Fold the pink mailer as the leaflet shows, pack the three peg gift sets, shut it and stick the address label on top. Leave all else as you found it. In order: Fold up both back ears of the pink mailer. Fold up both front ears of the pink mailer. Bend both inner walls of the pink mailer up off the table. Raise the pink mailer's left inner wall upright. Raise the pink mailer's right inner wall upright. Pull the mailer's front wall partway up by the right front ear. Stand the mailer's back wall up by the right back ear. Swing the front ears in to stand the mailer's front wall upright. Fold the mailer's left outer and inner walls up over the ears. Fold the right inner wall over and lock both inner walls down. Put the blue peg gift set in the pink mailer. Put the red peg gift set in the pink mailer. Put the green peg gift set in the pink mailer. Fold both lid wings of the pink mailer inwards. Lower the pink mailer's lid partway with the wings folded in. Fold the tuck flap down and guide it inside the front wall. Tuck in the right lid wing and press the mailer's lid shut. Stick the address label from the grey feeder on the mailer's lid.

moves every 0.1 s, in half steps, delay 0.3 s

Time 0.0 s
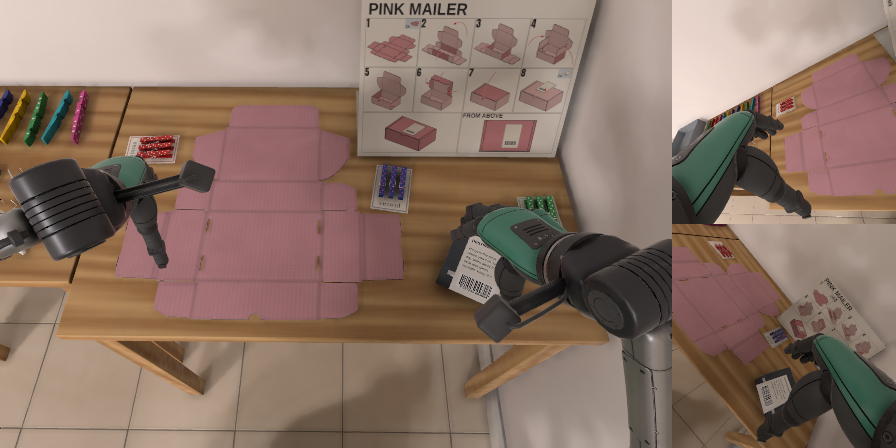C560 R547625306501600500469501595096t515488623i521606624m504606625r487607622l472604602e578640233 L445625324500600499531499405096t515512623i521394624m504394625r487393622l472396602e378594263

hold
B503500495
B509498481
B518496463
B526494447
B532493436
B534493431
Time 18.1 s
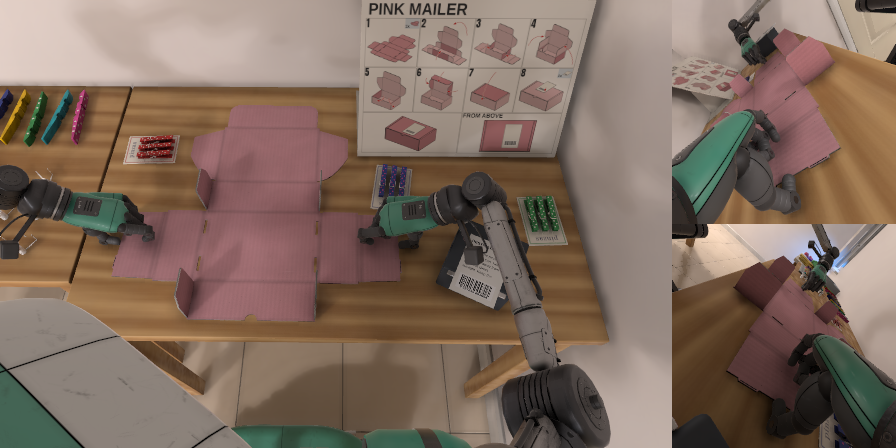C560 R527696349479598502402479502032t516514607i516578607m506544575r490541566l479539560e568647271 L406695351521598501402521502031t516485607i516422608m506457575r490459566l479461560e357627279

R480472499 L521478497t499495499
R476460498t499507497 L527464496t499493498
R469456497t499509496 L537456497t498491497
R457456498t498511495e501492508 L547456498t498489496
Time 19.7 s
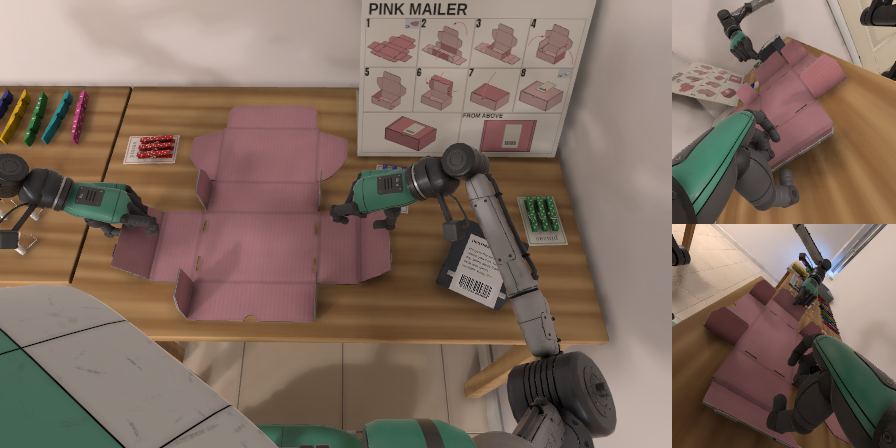C560 R514676349478597501403478502027t517519606i516578607m506544575r490541566l479539560e570645273 L409689351523597499403523502024t515478605i516422608m506457575r490459566l479461560e355625278

hold
hold
R498500499i500500501
Rt501498504i500504507m500500505
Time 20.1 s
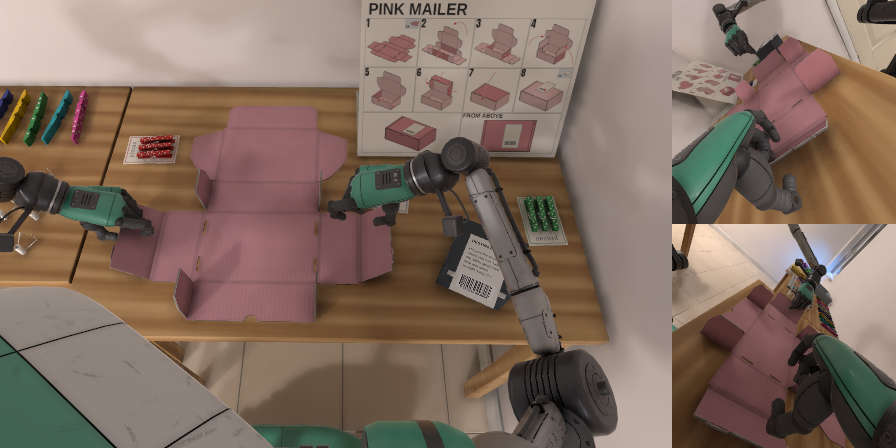C560 R514673349477597501403477502030t516516607i516578607m506544575r490541566l479539560e570644273 L407690351523597499403523502030t516484607i516422608m506457575r490459566l479461560e355625278

Rt502490513i502513515m499504523
Rt500481516i505523515m498528543
Rt500476511i507523509m499551545
Rt501482504i506512503m500558528
Rt500491500m502533508
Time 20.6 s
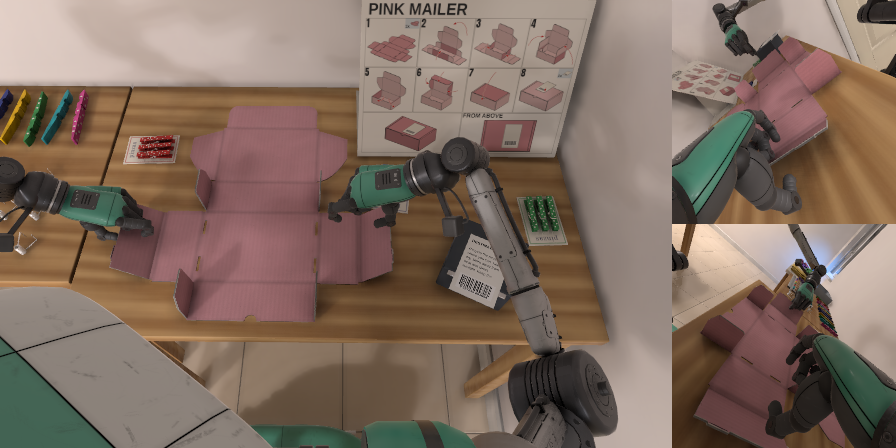C560 R514673349477597501403477502041t517510616i516588619m506544589r490541566l479539560e570644273 L407690351523597499403523502030t516484607i516422608m506457575r490459566l479461560e355625278

Rt498497499i502500500m502518499
Rt498498500m501507499
hold
hold
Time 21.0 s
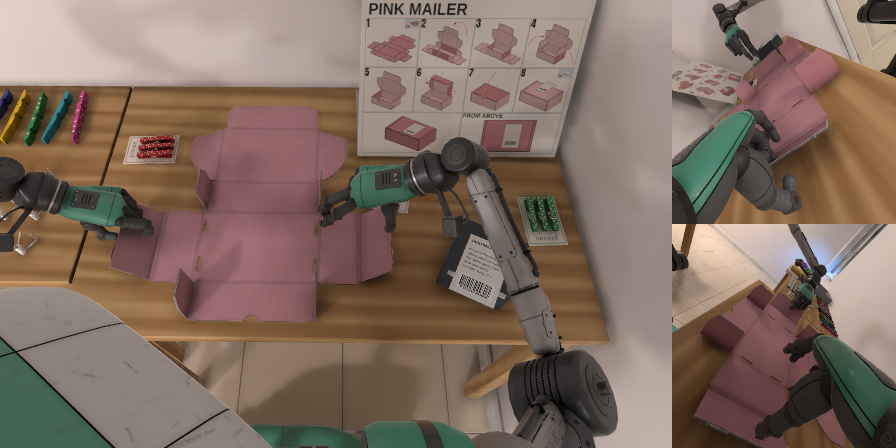C560 R514673349477597501403477502096t517489623i523605625m506601625r490541566l479539560e570644273 L407690351523597499403523502030t516484607i516422608m506457575r490459566l479461560e355625278

Ri500502499
Rt499504501i500499500m500499500
R494500500t499512502i500494500m500493500
R483500501500500497500t499517502i500491500m500488500
R469498503500500494500t500515501m500488500
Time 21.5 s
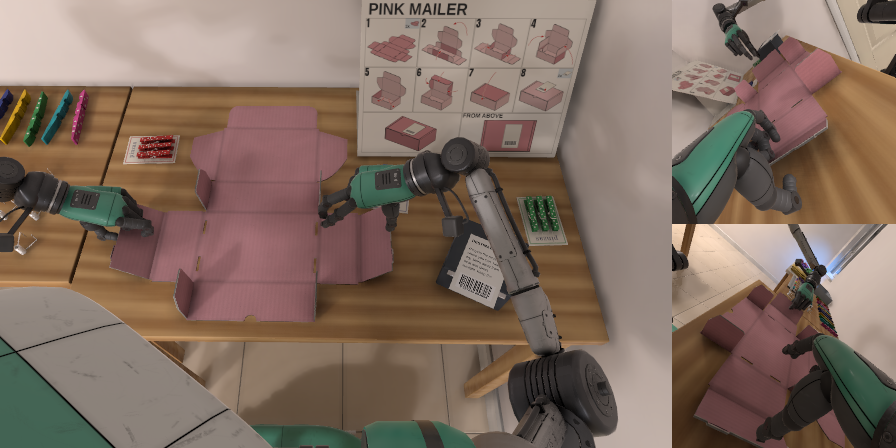C560 R514673349477597501403477502096t516488623i524603625m506606625r490541566l479539560e570644273 L407690351523597499403523502030t516484607i516422608m506457575r490459566l479461560e355625278

R455498504499500492500t500511500i500491499m500488500
R442498506501500490500t500510500i500490500m500488500
R431498507501500490500t500513500i500489500m500488500
R425498508499500489500t500511500i500488500m500488500
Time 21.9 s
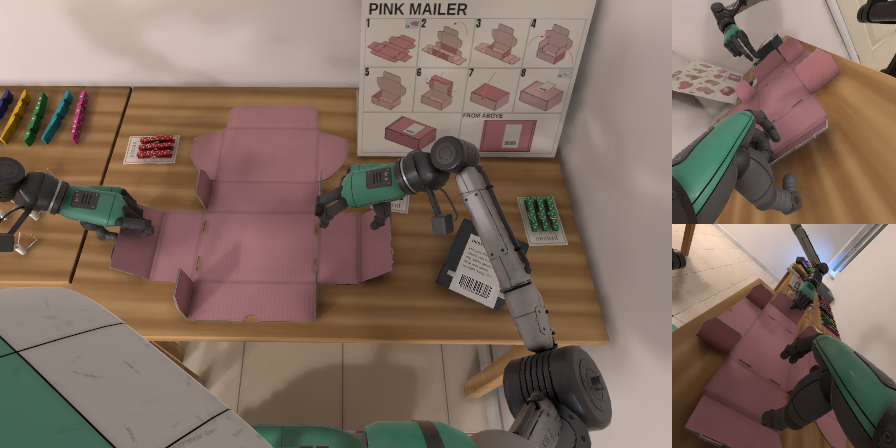C560 R509673349480598500402480502074t515505625i524593626m506594625r490541566l479539560e569644275 L407690351523597499403523502030t516484607i516422608m506457575r490459566l479461560e355625278

R424498506500500487500t500499500i500500499m500499500 L501500498
R424498506500500487500t501508498i500496499m500495499r500500499l500500499
R424500506500500487500t500501500i500497500m500497500r500499500l499500500
R428506507501500490500t500503500m500495500
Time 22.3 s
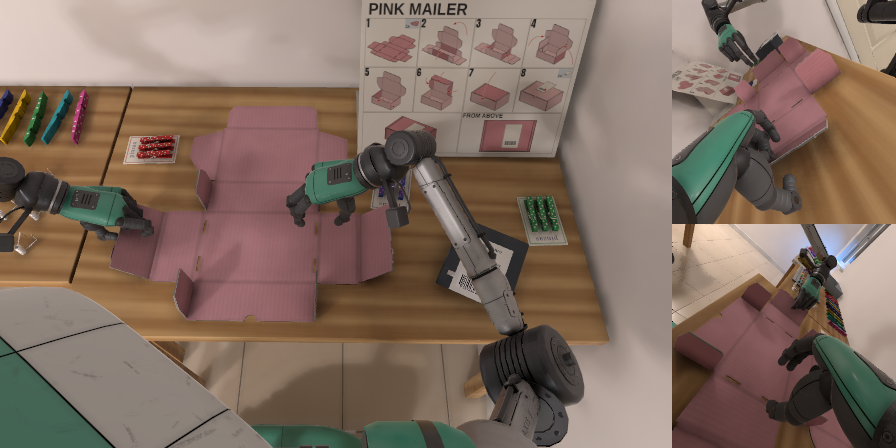C560 R494673351489599500401489502047t515517625i524579625m506580625r490541566l479539560e560645283 L407690351523597499403523502030t516484607i516422608m506457575r490459566l479461560e355625278

R434512507501500490500i500496500m500496500 L502500501
R446524504501500493500t501511498i500496499m500495499r500500499l501501499
R459534505501500493500t500500499i500499500m500499500l501500500
R475542502t500499500r500501500
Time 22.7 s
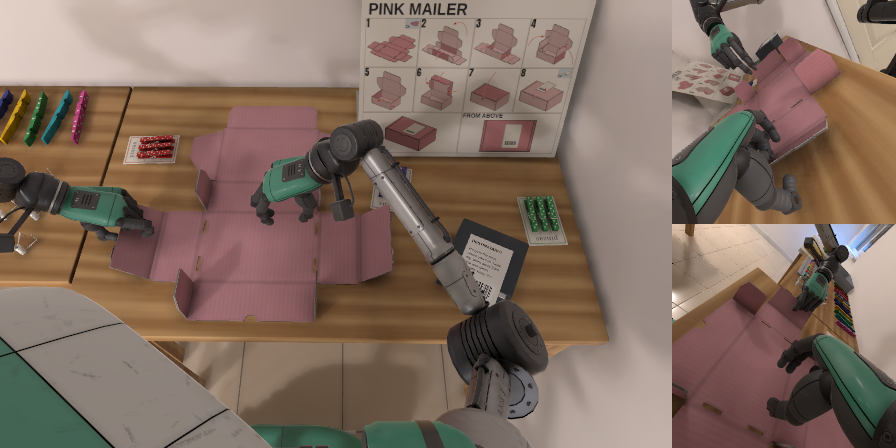C560 R481674353496600500400496502043t515519625i524576625m506577625r490540566l478539560e553644288 L407690351523597499403523502030t516484607i516422608m506457575r490459566l479461560e355625278

R489544501m500501501r500500501
R497546500 L501500498
R500544500i500499500
R500540500
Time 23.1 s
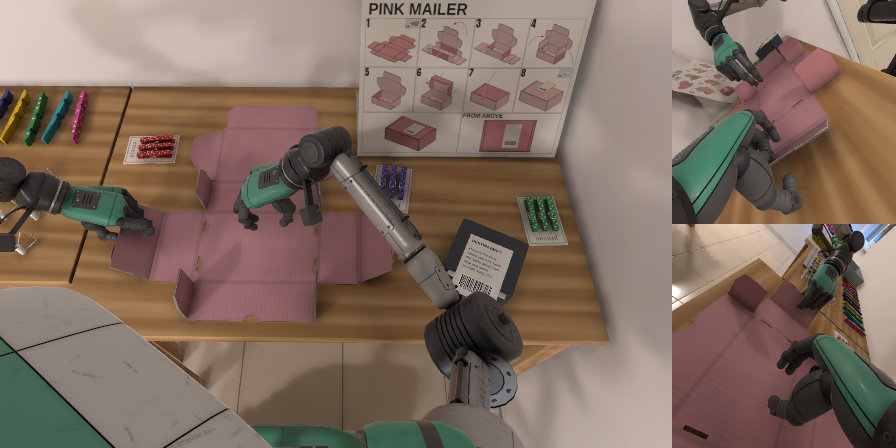C560 R474681353500600500400500502039t515521624i524575625m506575625r490540566l479539559e546645291 L407690351523597499403523502030t516484607i516422608m506457575r490459566l479461560e355625278

R500538500
R500532500
R500526500 L501500498
R500520500 L511506499
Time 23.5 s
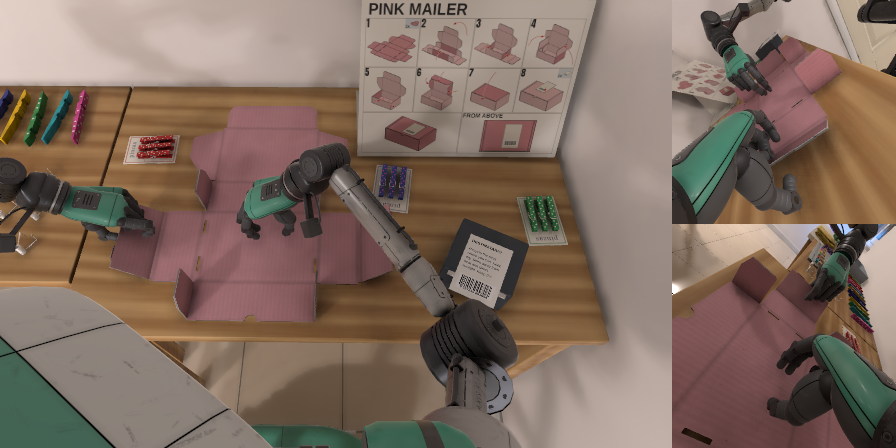C560 R474691353500600500400500502040t515519624i524574625m506574626r490540566l479539560e545648289 L408690351523597499403523502030t516484607i516422608m506457575r490459566l479461560e355625278

R500526500 L521518500500500497500
R500528500 L538518501500500494500
L551508501499500492500
Rt499502500i500501500m500501500 L550494503499500492500
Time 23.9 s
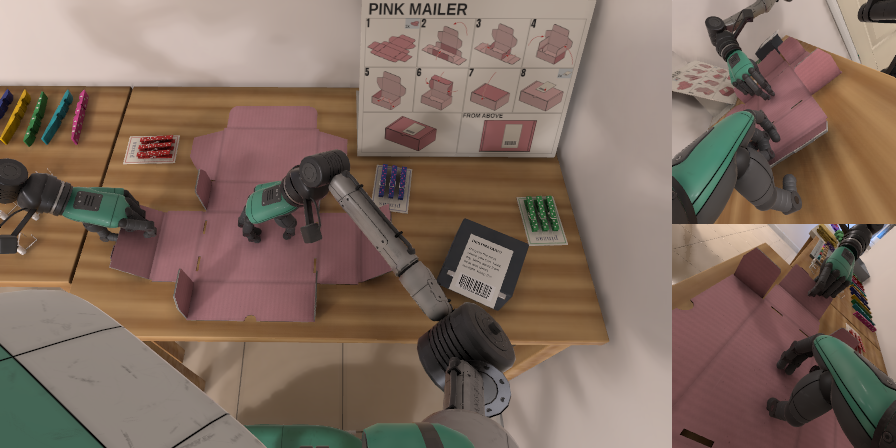C560 R473693353500600501400500502041t516518624i524574625m506574625r490540566l479539560e544649289 L410691350523597500403523502030t516484607i516422608m506457575r490459566l479461560e356626279

Rt499503500 L540490502499500492500
L529484503500500497500
Rm501500500 L523474501
Rt500507500i500498500m500498500r500501498l500501499 L521462502500500506500
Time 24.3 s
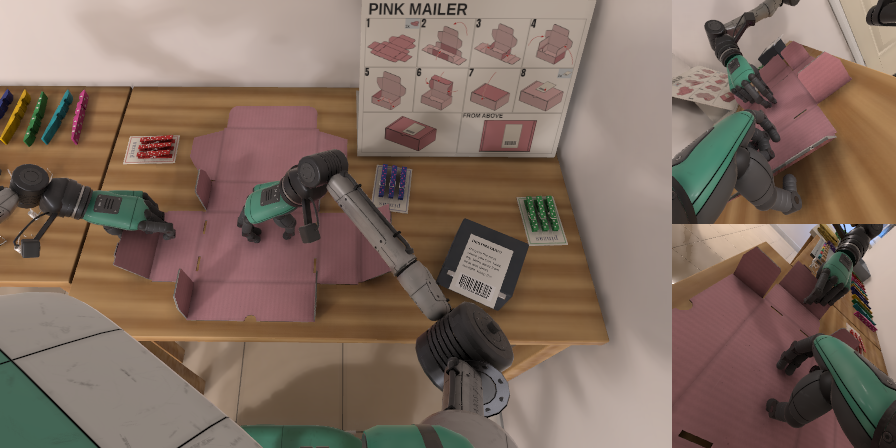C560 R473693354501600501400501502041t516517624i524574625m506573625r490540566l479539560e544649289 L418691350528596499404528502030t516484607i516422608m506457575r490459566l479461560e358628280

Rt500509499i499497500m500496499r500500497l501500497 L524456502501500508500
L531452503499500510500e494472510
Rm500498500r500500497l501500497 L537452503499500510500
Rt500508500i500497500m500501500r500500497l500500497 L548456502499500510500
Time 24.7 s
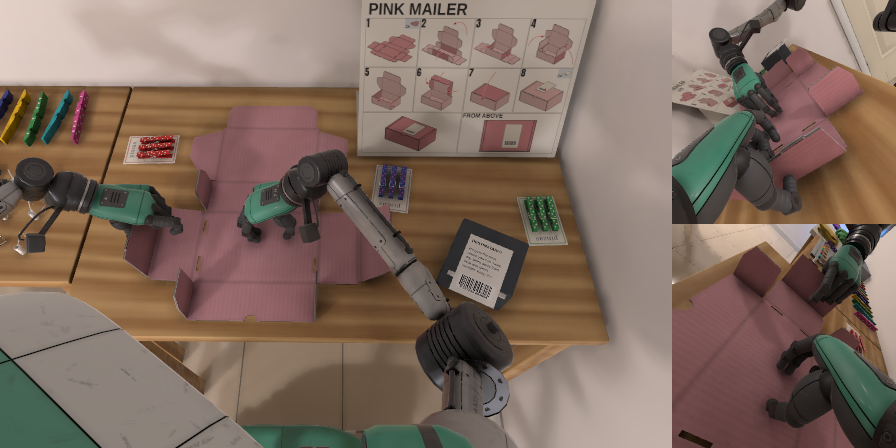C560 R473693354501600501400501502041t516517624i524573625m507573625r490540565l479539559e544649289 L423686350526596500404526503031t516485607i516422608m506457575r490459566l479461560e357627280

Rt500507500i500498500r500500497 L557462501500500513500
Rt500506500r500500497l500500498 L562470501500500513500t499497499
Ri500499500m500501500r499501498l500501499 L567478502499500510500
Rt500505500 L564488502499500507500t499496499
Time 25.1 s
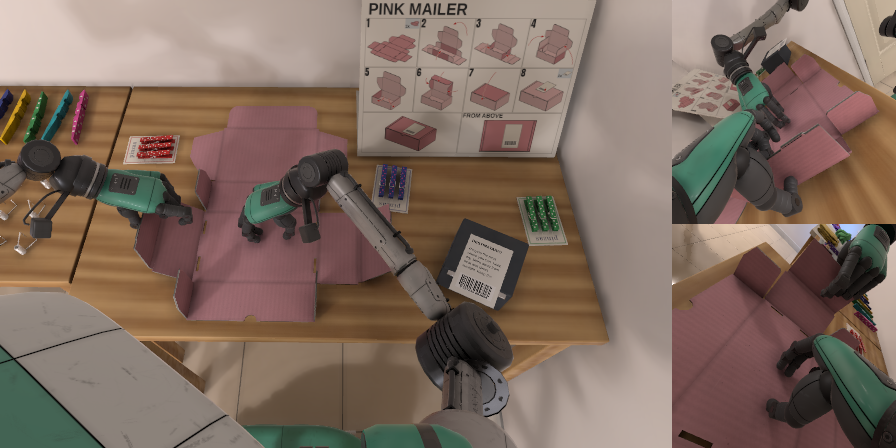C560 R473693354501600501400501502040t516517624i524573625m506571624r491540561l479539555e544649289 L431675350517599500402517502033t516487608i516422608m506457575r490459566l479461560e357621283

Rr499501500 L557496501499500504500
Rt499506500l500500501 L530490502
L499474502498498496500e494486498
Ri499498500r500501500 L486458504500498497500t500498499
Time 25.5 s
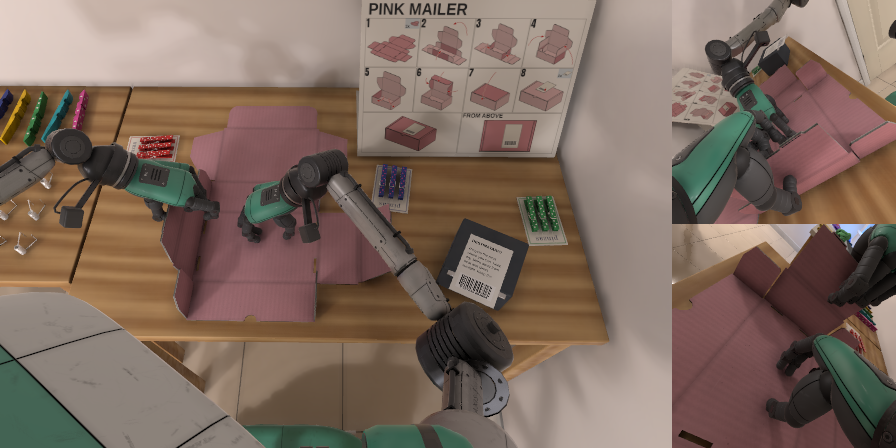C560 R473693354501600501400501502040t516517624i524573625m506572624r490541559l479540554e544649289 L442671349511599500401511503031t516485607i516422608m506457575r490459566l479461559e361620288

Rt499506500l501500500 L492450504500500500500
L502466504
Rt500505500 L502484504499500502500
Lt501500500
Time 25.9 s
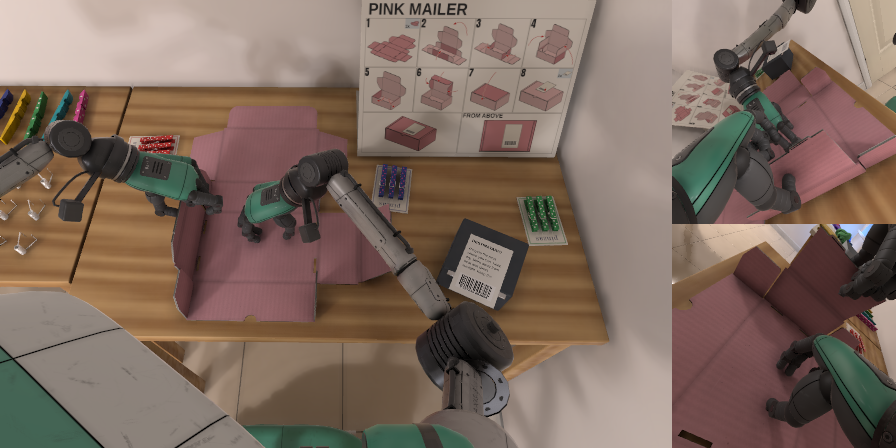C560 R473693354501600501400501502040t516518624i524573625m506572624r490541560l478540555e544649289 L442665349511599500401511502029t515483607i516422608m506457575r490459566l479461560e361617289

Ri500499500 Lt501501500
Rr500500501
hold
R504528498l500500501 L500504506t500501500
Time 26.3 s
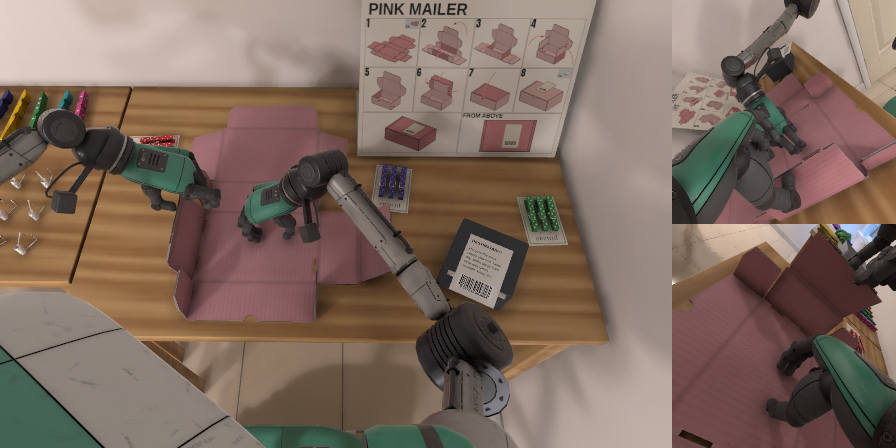C560 R473693354501600501400501502040t516518624i524573625m506572624r490541560l479540554e544649289 L443662349510599500401510502029t516483607i516422608m506457575r490459566l479461560e361616289

L501504508t500501500
hold
Lt500501500
hold
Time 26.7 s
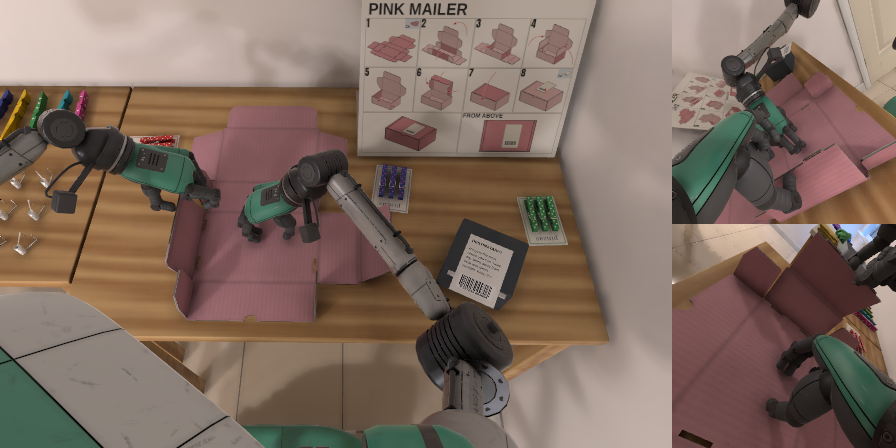C560 R473693354501600501400501502040t516518624i524574625m506572624r490541561l479540555e544649289 L443662349510599500401510502030t516484607i516422608m506457575r490459566l479461560e361616289

hold
R504516498 Lt499507508i499495508
R504500498 Lt498514514i499489516
R510478498t500503500 Lt498518516i500486516
R518452497m500501501r500500501 L502502501t497517510i500485509
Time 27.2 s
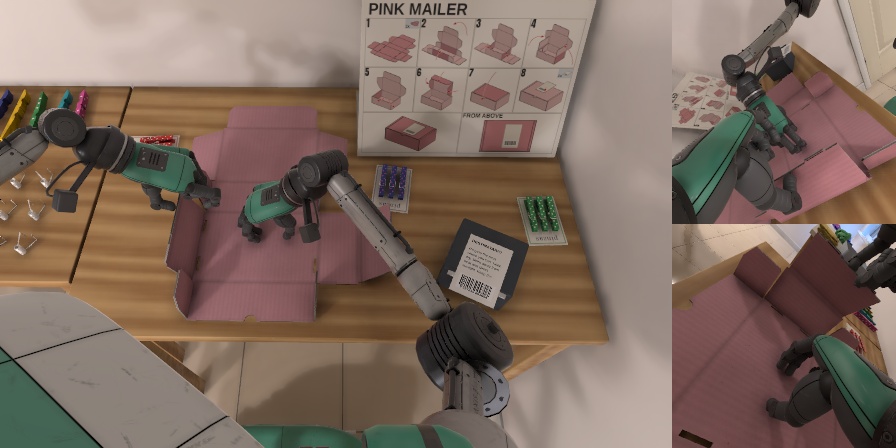C560 R473693354501600501400501502040t516518624i524574625m506572624r490541561l478540555e544649289 L443662350510599500401510502031t516485607i516421608m506457575r490459566l479461560e361616290

R538424495502502504500t499498500i500501500m500503501r500500503l500500503e540478500 L510502495502500501500t500508504
R560416494500502506500 L521506491502500504500
R593436489500500513500l500500502 L536512486499500507500t502499500
R620464489499498517500t500499500r500500502l500500501 L548518483499500510500t502499500
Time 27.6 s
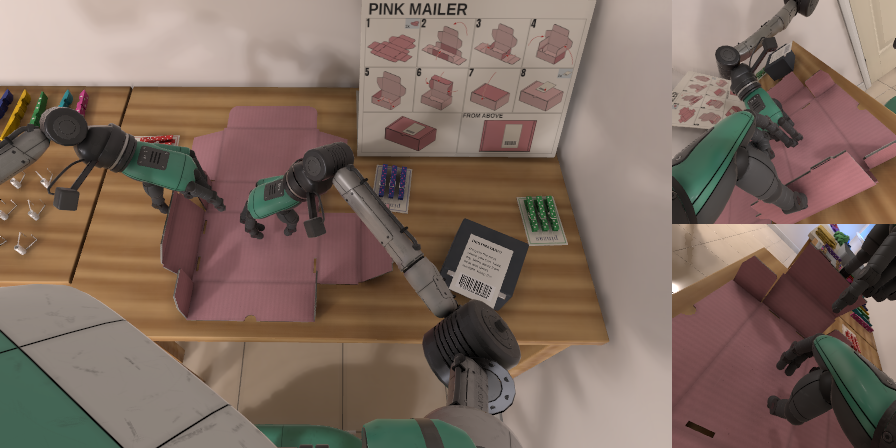C560 R476687353500600500400500502036t516521624i524573625m506572625r490541561l478540555e546648289 L443662350510599500401510502061t513506624i515403625m506457575r490459566l479461560e361616290

R635484486499500520500 L555524481501500511500
R638488486499500520500 L554528480501500511500t501498500e527498523
R632494486499500520500r500499501l501499501 L547538482501500508500
R623500488500498518500 L537544487500500506500t501497501
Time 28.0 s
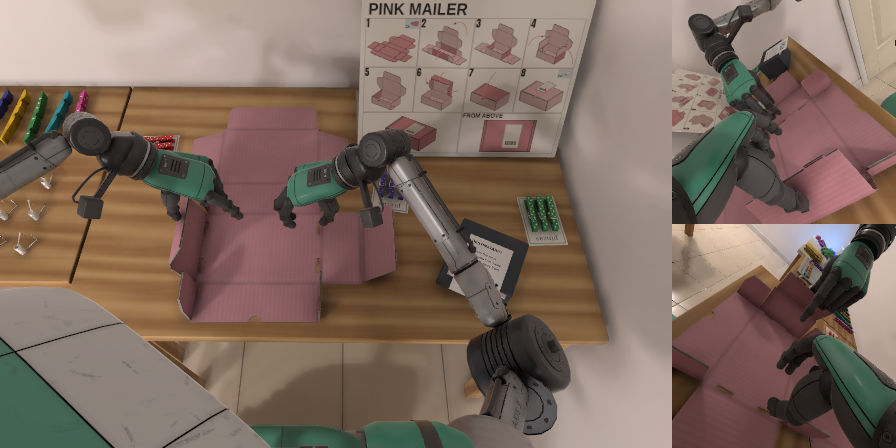C560 R498675351489599501401489503040t515519624i524574625m506575625r490541565l478540558e563644281 L451666347504600500400504502063t515507624i515401625m506457575r490459566l479461560e365616293

R593528492500498513500r500499501 L528554492
R561554496499500507500 L521558497499500502500
R530566499 L513564498t503496501
R514558502 L510564501
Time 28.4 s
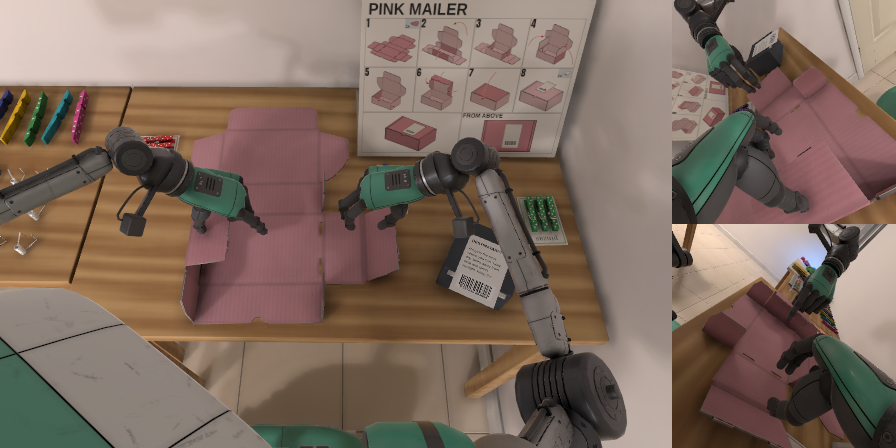C560 R520674349477597502403477502040t515519624i524574625m506575625r490540566l479539559e572643273 L459672345499600501400499503063t514507624i515401625m506457575r490459566l479461560e370617296

R503536500 L510558501
L511554499e513518500
L507542498t499502500
R500500500t500501500 L503532500
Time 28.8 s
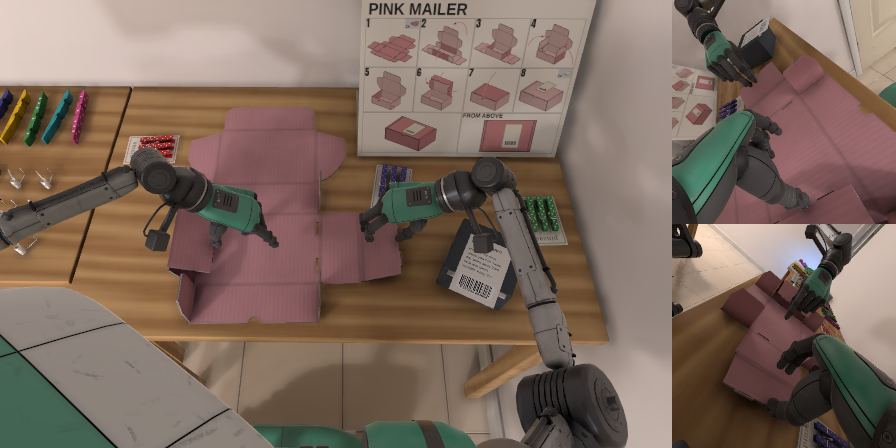C560 R527686348476597501403476503041t515519624i524574625m506575625r490540566l479539559e572645269 L462684344498600500400498503060t516504625i515401625m506457575r490459566l479461560e374622297

L500526500
L500526500
L498532499
L498538499t499500500i500499500
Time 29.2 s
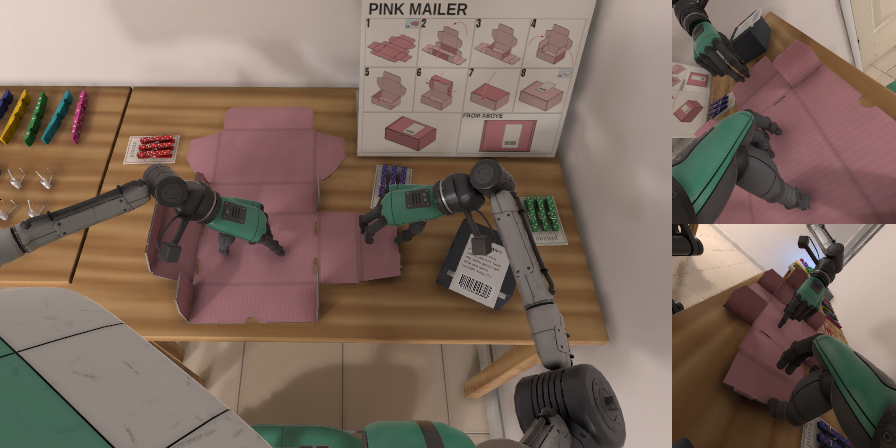C560 R527686348476597501403476502040t515519624i524574625m506575625r490540566l479539559e572645269 L463692344499600500400499503062t516505625i515401625m506457575r490459566l479461560e376625297

L497540500t499499500
Rt501501500 Lt499498500
Rt501502500 Li500497499
Rt502502500 Lt498496500i500496499
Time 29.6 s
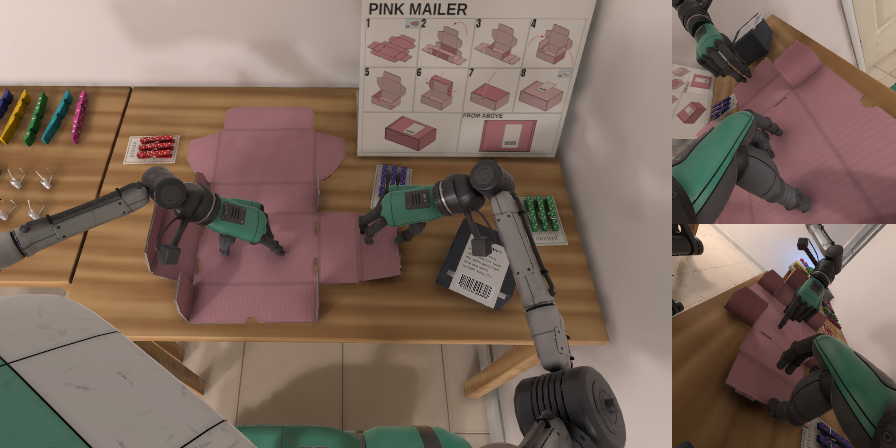C560 R526686348476597501403476502041t514519624i524574625m506575625r490540566l479539559e571645270 L464692344501600501400501503063t516508624i515403626m506457575r490459566l479461560e376626297

hold
Li500495499
R508502506499498502500 Lt497495501
R521504510499496502500 Lt497494501i499495499
R509512511500494500500 Li499495498
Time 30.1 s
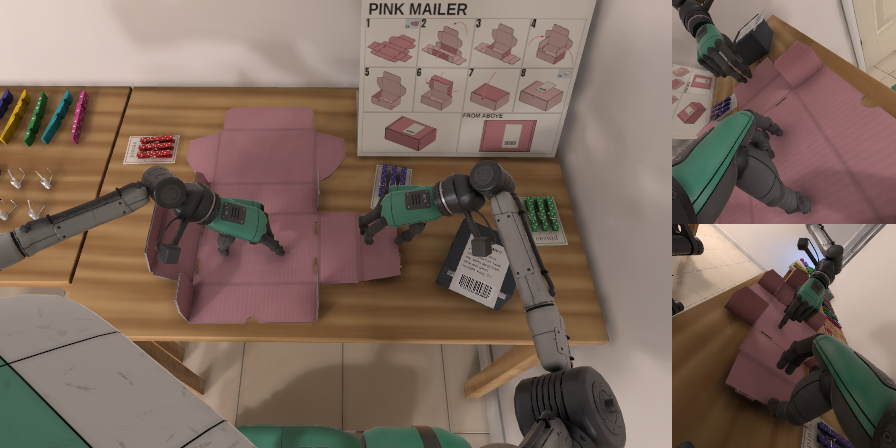C560 R526686348476597501403476502040t515519624i524574625m506575625r490540566l479539559e571645270 L464692344501600501400501503063t516508623i515403626m506457575r490459566l479461560e376626297

R474524509t499499500 Lt497493502
R445524506499498502500 Lt497492502
R436512504498500506500 Lt497491502
R446498504499500507500 Lt499491502i501500500m500500499
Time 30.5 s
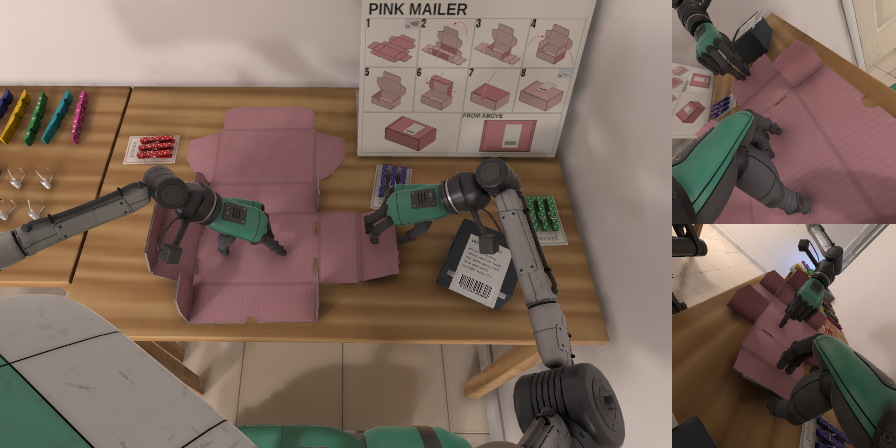C560 R529687348476597501403476500039t516520624i524574625m506575625r490540566l479539559e571645271 L464692344500600501400500502066t516509623i515399625m506457575r490459566l479461560e377626297

R459494505499500507500e496506502 Lt499488502i501506501m500500497r500500498l500499498
R471488504e502500501 Lt500483503i501511503r500500497l500500497
R479478503500500500500 Li501512503m500500497l501500497
R481464504501502496500 Lm500500497r500500497l501500497
